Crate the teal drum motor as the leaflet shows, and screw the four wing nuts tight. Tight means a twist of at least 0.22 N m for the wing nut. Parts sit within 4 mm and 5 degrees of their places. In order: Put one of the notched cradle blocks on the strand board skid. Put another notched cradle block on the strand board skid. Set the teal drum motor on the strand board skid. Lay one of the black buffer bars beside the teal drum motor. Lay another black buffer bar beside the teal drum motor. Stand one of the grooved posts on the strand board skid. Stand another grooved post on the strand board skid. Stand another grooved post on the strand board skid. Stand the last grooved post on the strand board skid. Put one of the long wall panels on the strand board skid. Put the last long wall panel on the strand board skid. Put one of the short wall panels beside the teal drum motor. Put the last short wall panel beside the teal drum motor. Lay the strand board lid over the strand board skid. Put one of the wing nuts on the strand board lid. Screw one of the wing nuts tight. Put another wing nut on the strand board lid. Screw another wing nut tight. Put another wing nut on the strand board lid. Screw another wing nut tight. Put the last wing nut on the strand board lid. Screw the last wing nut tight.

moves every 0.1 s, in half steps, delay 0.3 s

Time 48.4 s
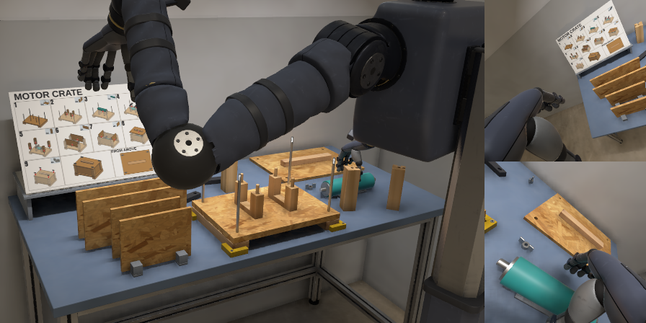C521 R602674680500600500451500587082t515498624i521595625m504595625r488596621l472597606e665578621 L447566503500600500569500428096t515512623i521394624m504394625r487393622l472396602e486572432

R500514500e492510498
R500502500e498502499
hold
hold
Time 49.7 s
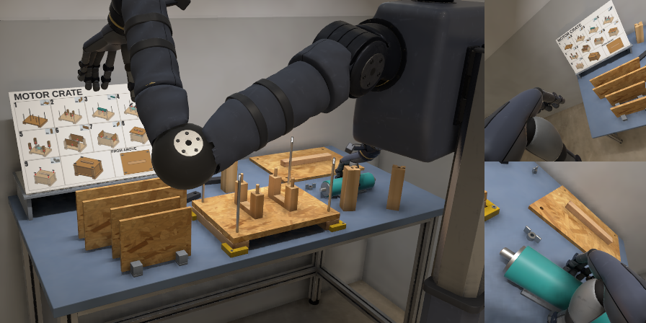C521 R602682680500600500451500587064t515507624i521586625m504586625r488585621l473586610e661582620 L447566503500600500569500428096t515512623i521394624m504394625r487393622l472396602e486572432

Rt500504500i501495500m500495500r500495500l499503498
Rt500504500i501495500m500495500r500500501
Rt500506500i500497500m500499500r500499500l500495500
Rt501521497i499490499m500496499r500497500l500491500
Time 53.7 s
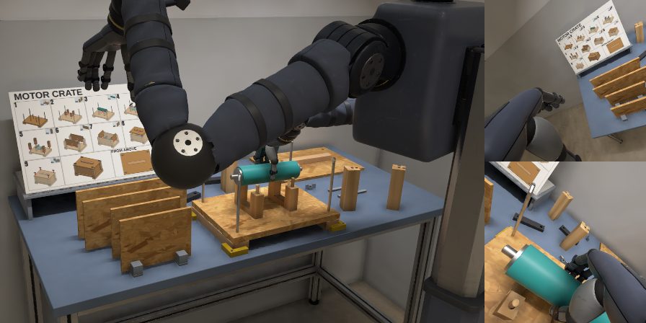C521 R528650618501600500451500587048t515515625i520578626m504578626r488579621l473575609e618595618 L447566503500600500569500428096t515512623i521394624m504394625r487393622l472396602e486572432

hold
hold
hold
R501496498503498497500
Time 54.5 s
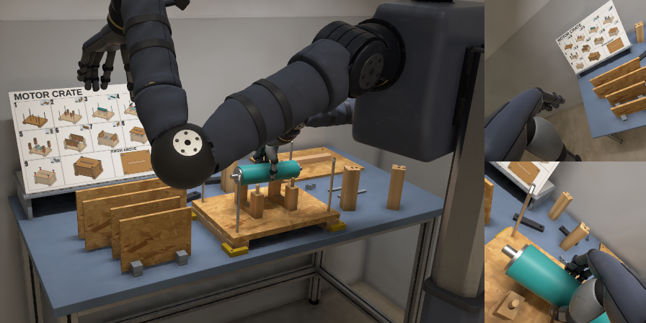C521 R528650618502600501450500587048t515515625i520578626m504578626r488579621l473575609e618595617 L447566503500600500569500428096t515512623i521394624m504394625r487393622l472396602e486572432

R501500498502500501500
R503502499
R503502499
R501502498
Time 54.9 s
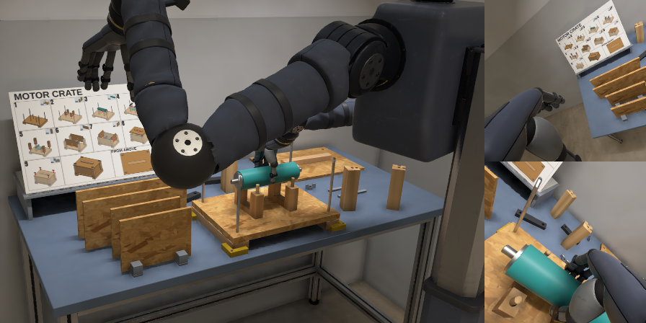C521 R528653618504600502449500586048t515515625i520578626m504578626r488579621l473575609e617596617 L447566503500600500569500428096t515512623i521394624m504394625r487393622l472396602e486572432

R499500496
R501500498t498539488i500478495r500495500l499498500
R501500498
R503498499
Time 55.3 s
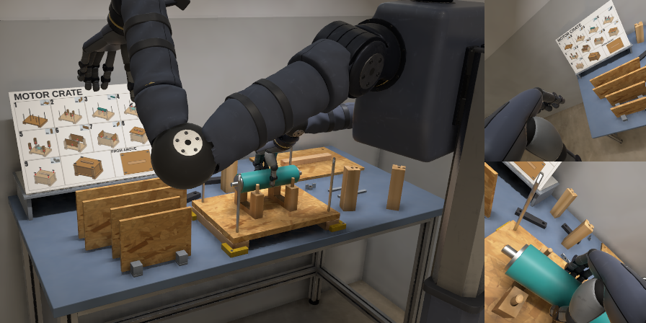C521 R528655618503600502449500586048t515515625i520578626m504578626r488579621l473575609e617597616 L447566503500600500569500428096t515512623i521394624m504394625r487393622l472396602e486572432

hold
hold
hold
hold
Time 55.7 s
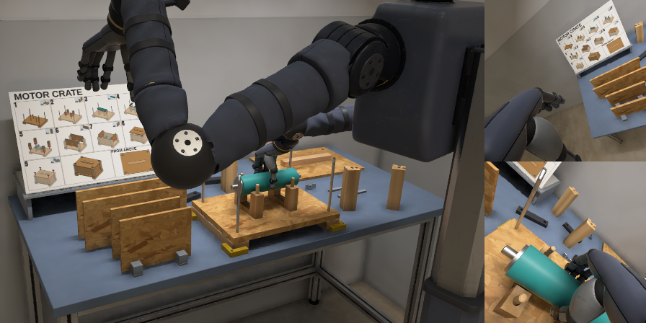C521 R528657618503600502449500586048t514515624i521578625m504578626r487579622l472575609e617597616 L447566503500600500569500428096t515512623i521394624m504394625r487393622l472396602e486572432

hold
hold
R501492496
Rt500539488l501497500
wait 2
R501506498501502498500
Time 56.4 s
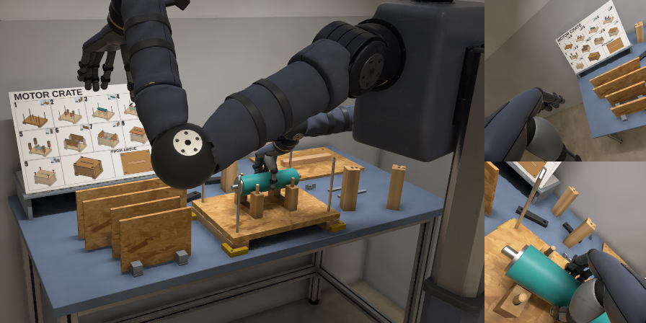C521 R528657618503600503449500586048t514515624i521578625m504578626r487579622l472575609e617597616 L447566503500600500569500428096t515512623i521394624m504394625r487393622l472396602e486572432

R499524497501504496500e488506492
R499532497e488508490
R501526498e494506492
R501518498e498506493
R503510499e497504495
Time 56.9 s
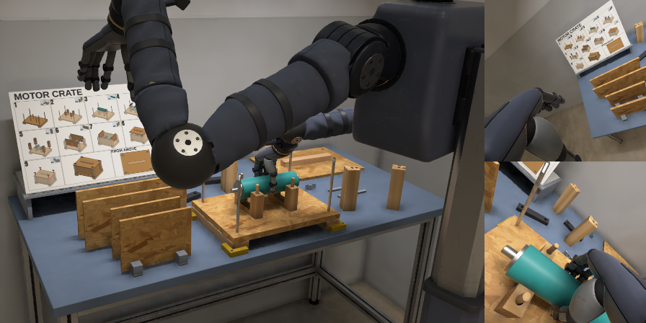C521 R528662618505600503450500587048t514515624i521578625m504578626r487579622l472575609e615599614 L447566503500600500569500428096t515512623i521394624m504394625r487393622l472396602e486572432

R503502499e498500499
R503500499
hold
hold
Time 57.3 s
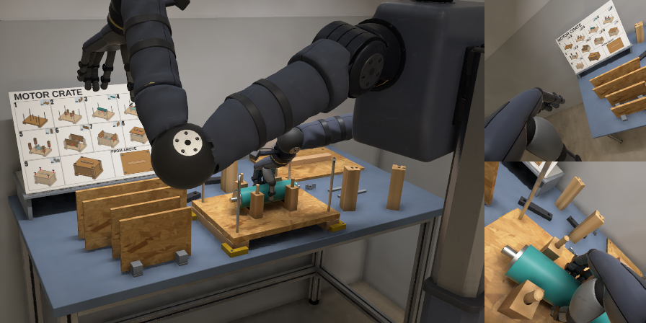C521 R528666618505600503450500587048t514515624i521578625m504578626r487579622l472575609e615600613 L447566503500600500569500428096t515512623i521394624m504394625r487393622l472396602e486572432

hold
R500492500
hold
hold
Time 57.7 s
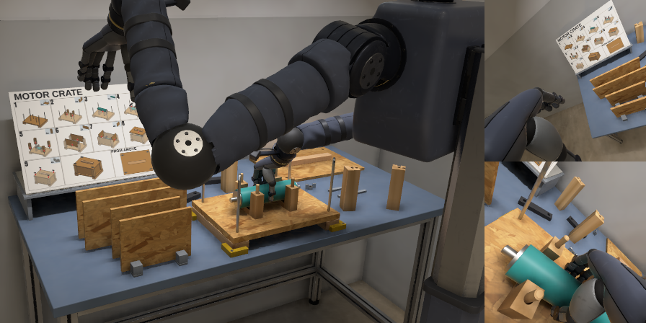C521 R528666618505600503450500587048t514515624i521578625m504578626r487579622l472575609e615600613 L447566503500600500569500428096t515512623i521394624m504394625r487393622l472396602e486572432

Rt501539488
R501492498
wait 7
R501500498t501532492i500482497m501489497r500495499l500498500
R501502498t500513498i500493499m500496499r500498500l500499500
R503504499t500499500i500501500m500501500r500501500l500501500
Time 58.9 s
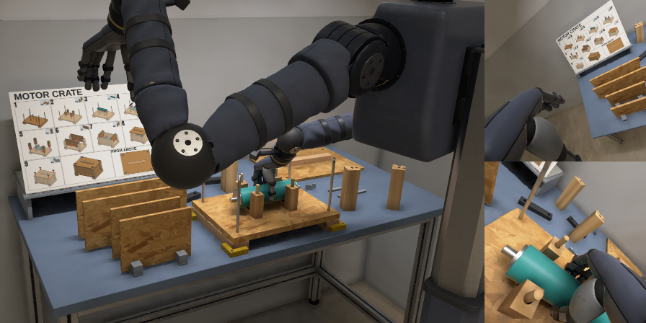C521 R528666618505600503450500587048t514515624i521578625m504578626r487579622l472575609e615600613 L447566503500600500569500428096t515512623i521394624m504394625r487393622l472396602e486572432

R503506499t500498500i500502500m500502500r500502500l500502500
Rt500498500i500503500m500503500r500504500l500504500
Rt500497500i500504500m500504500r500505500l500504500
Rt500490500i500510500m500510500r500510500l500514499
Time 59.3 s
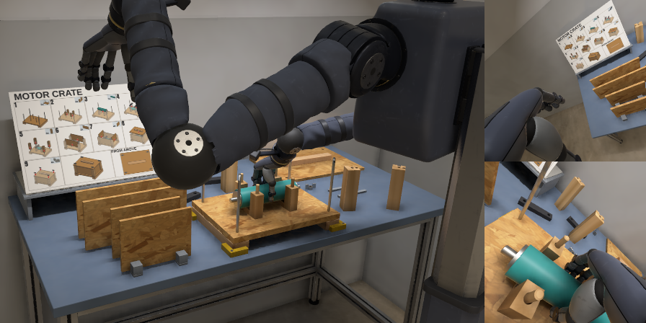C521 R527667618505600503450500587053t514512624i521579625m504580626r487580622l472577609e615600612 L447566503500600500569500428096t515512623i521394624m504394625r487393622l472396602e486572432

Rt500484500i500517500m500517500r500516499l500518497
Rt500485500i500515500m500515500r500514499l500515496
Rt501492499l500508497
Rt501498500
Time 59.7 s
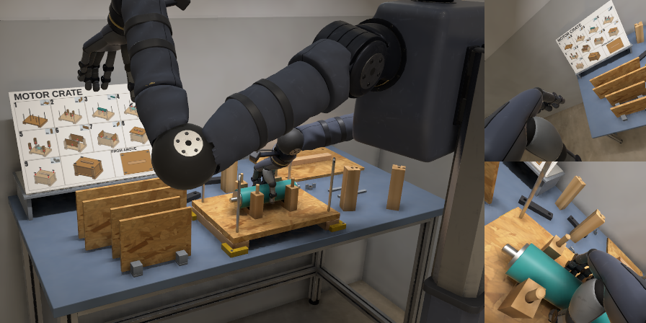C521 R528667618505600503450500587074t514502625i521591626m504591626r487592622l472592608e615600612 L447566503500600500569500428096t515512623i521394624m504394625r487393622l472396602e486572432

hold
hold
hold
R500496500
R500478500
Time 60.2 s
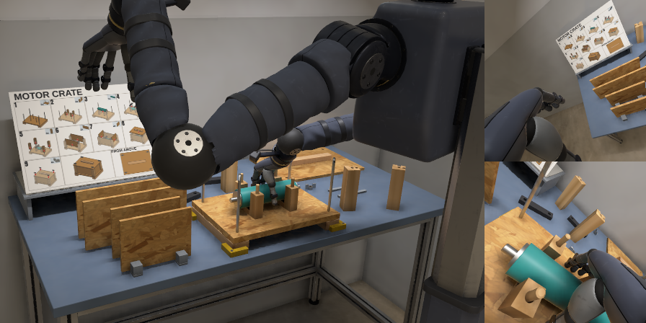C521 R528667618505600503450500587091t515494625i521600626m504600626r487600621l472600605e615600612 L447566503500600500569500428096t515512623i521394624m504394625r487393622l472396602e486572432

R500456500
R500434500
R499420502e503474524
R499428502e499474523
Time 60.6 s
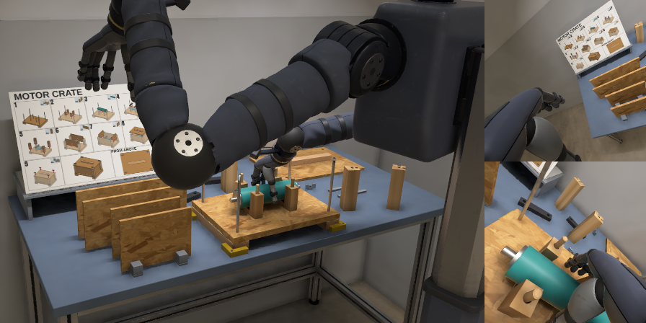C521 R528663617505600503450500587090t515494625i521600626m504600626r487600621l472600605e615599614 L447566503500600500569500428096t515512623i521394624m504394625r487393622l472396602e486572432

R499446502e499480516
R500470500
hold
hold
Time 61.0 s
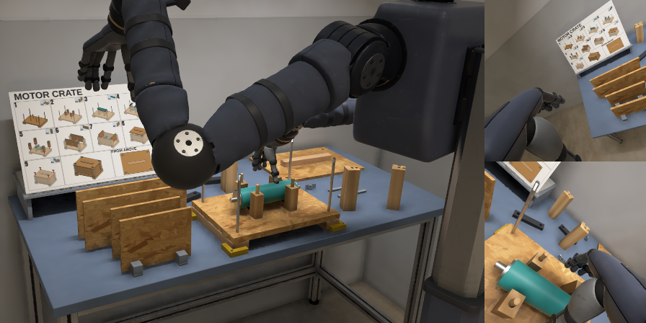C521 R528648618505600503450500587090t515494625i521600626m504600626r487600621l472600605e616594618 L447566503500600500569500428096t515512623i521394624m504394625r487393622l472396602e486572432

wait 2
R500502500
hold
R500502500
hold
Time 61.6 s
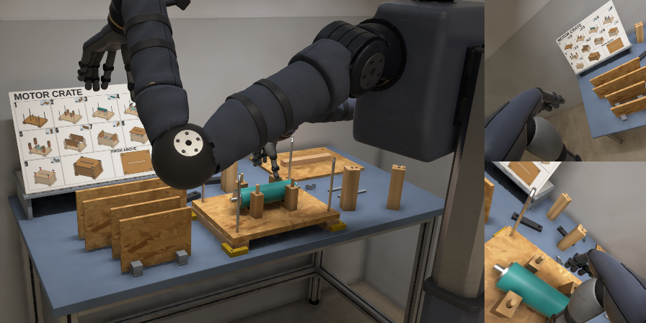C521 R528646618505600503450500587090t515494625i521600626m504600626r487600621l472600605e616594618 L447566503500600500569500428096t515512623i521394624m504394625r487393622l472396602e486572432

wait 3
Rt500499500i501501500r500494501l500499501
Rt500497499i502504499m501503499r501467495l502483505
Rt500495499i503505499m502505500r502446473l505453497
Rt500495499i502505499m502506500r502453453l507443471
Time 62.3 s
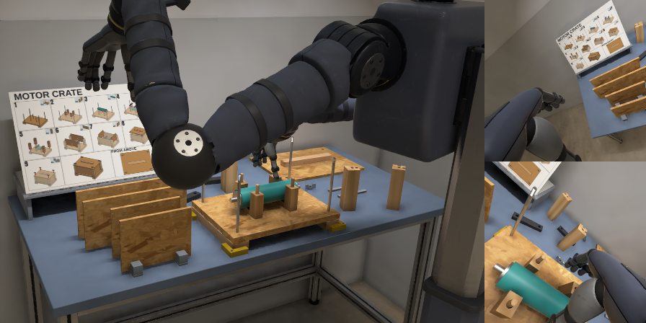C521 R528647618505600503450500587091t515494625i521600626m504600626r487599621l472600605e615594618 L447566503500600500569500428096t515512623i521394624m504394625r487393622l472396602e486572432

Rr502476453l504462452
Rr501494473l501489461
Rl500500483
Rl500501494
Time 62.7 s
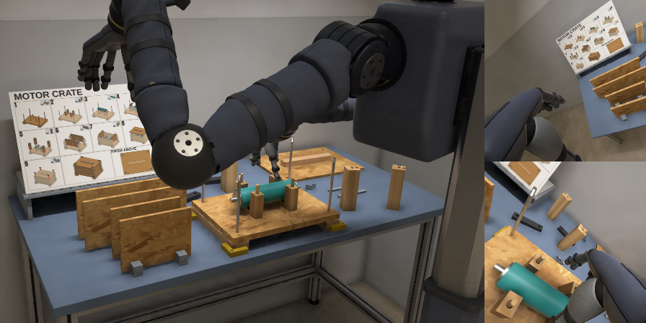C521 R528647618505600503450500587096t515489623i524606624m506606626r490541576l479538579e615594618 L447566503500600500569500428096t515512623i521394624m504394625r487393622l472396602e486572432

Rr500500499 B503500500
Rl501500498 B511500500
Rl501500499 B524500500
R496504505 B538500500
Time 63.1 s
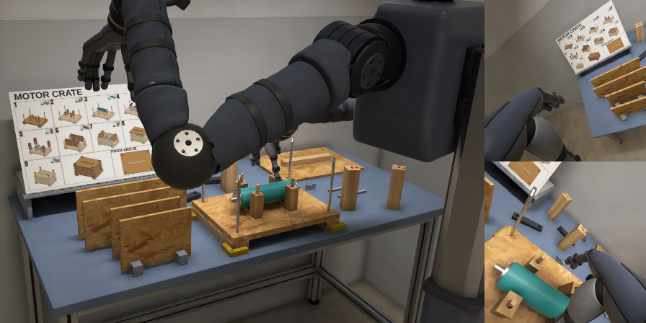C521 R527647618505600503450500587096t515488623i524606624m506606626r490540567l478539561e615594618 L447566503500600500569500428096t515512623i521394624m504394625r487393622l472396602e486572432

R493506508498500499500 B549500501
B556500501
B560500500
B561500500
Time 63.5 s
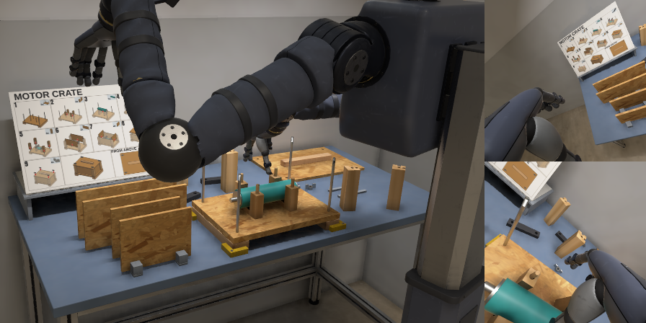C521 R517646629505600503450500587096t515488623i524606624m506606626r490540566l479539560e605594629 L437566514500600500569500428096t515512623i521394624m504394625r487393622l472396602e476572443

B559500500
B554500501
B546500500
B535500500
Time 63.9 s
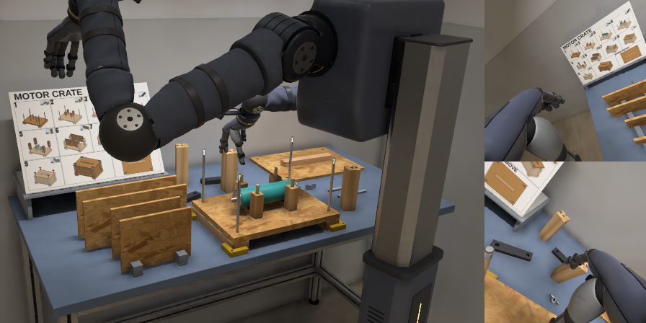C521 R499647648505600503450500587096t515488623i524606624m506606626r490540566l479539560e587594648 L419566533500600500569500428096t515512623i521394624m504394625r487393622l472396602e457572462

B522500500
hold
hold
hold
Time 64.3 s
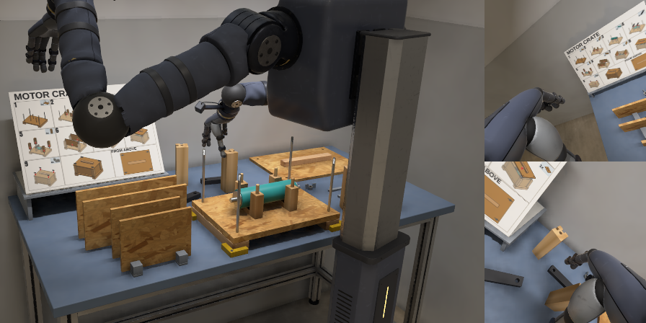C521 R487647660505600502450501587096t515488623i524606624m506606626r490540566l479539560e576594660 L407567545501600500569499428096t515512623i521394624m504394625r487393622l472396602e447572473

hold
hold
hold
hold
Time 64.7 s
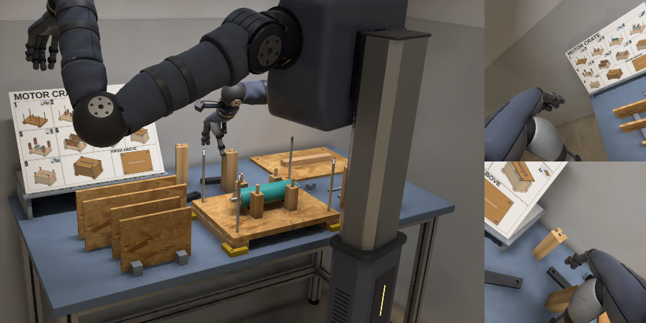C521 R488646659505600503450500587096t515488623i524606624m506606626r490540566l479539560e576594660 L408566544500600500569500428096t515512623i521394624m504394625r487393622l472396602e447572473

hold
hold
hold
R497502529499504502500t500506501i500495501m500495499
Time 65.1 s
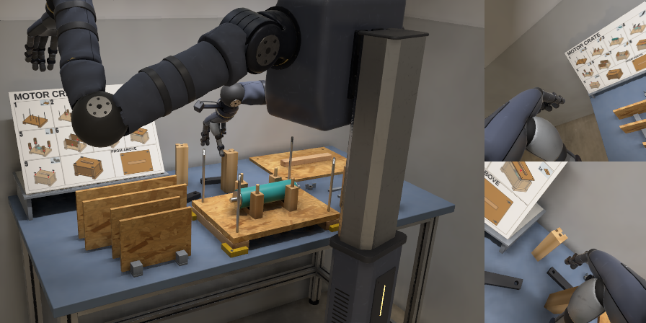C521 R488647659505600503450500587096t515488623i524606624m506606626r490540566l479539560e576594660 L408566545500600500569500428096t515512623i521394624m504394625r487393622l472396602e446572473

R495502557499508502500m500495499
R492500586499510504500i500495501m500495500
R491500602499512504500t500505502i500502500m500498501
R492506608499514504500t500510502i500501500m500496501r500501498l500501498
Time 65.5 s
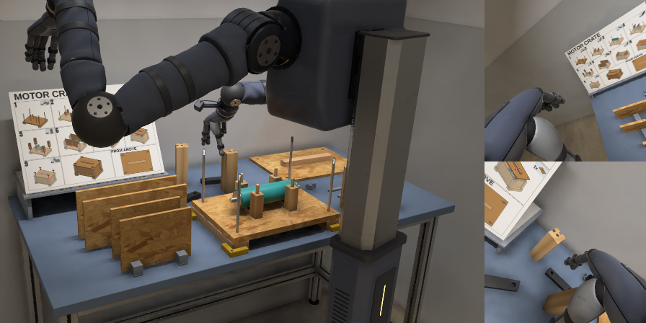C521 R487647665504600502453500588093t515493624i523599626m506602625r490540566l479539560e576593660 L407566544500600500569500428096t515512623i521394624m504394625r487393622l472396602e446572473

R491516604498512506500t499500500i500502498m500499500r500501500l500501500e487484509
R493538584499510504500i500500499l500500501e485494500
R497558558499508504500t500494499i501503499r500500501l500499501e480508490
R497570529e481518481
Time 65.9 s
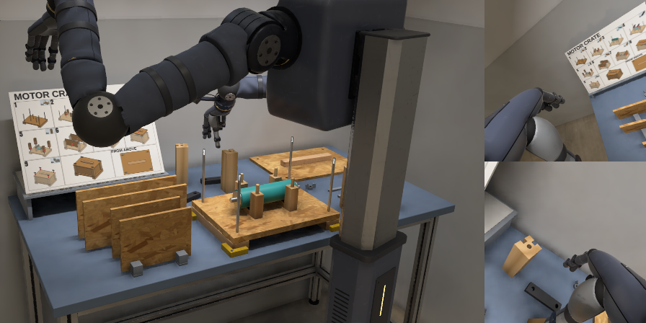C521 R485649688502600500461500592083t515500626i523599627m506598626r490540565l479540559e575590662 L408566545500600500569500428096t515512623i521394624m504394625r487393622l472396602e447572473

R498572512i501506498e481520480
R499570502502500501500
R501568498
R501562498
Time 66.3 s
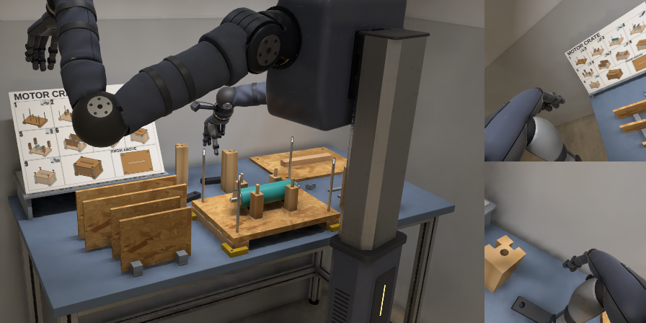C521 R484663696500600499465501593090t515494625i524598627m506599625r490540566l478539560e570592659 L408566545500600500569500428096t515512623i521394624m504394625r487393622l472396602e446572473

R501550498
R501528498
R501510498
hold
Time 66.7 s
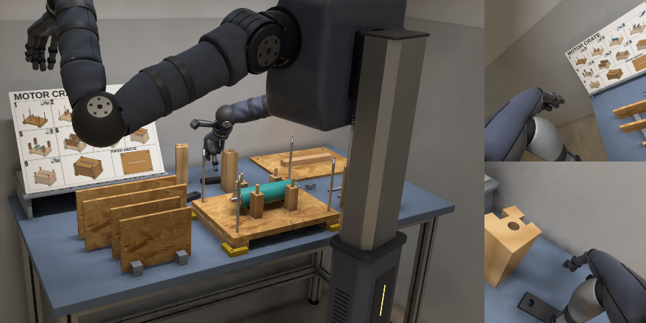C521 R484676696500600500465500594089t515494625i524598627m506599625r490540566l478539560e566596654 L408566545500600500569500428096t515512623i521394624m504394625r487393622l472396602e446572473

hold
hold
hold
R499498502
hold
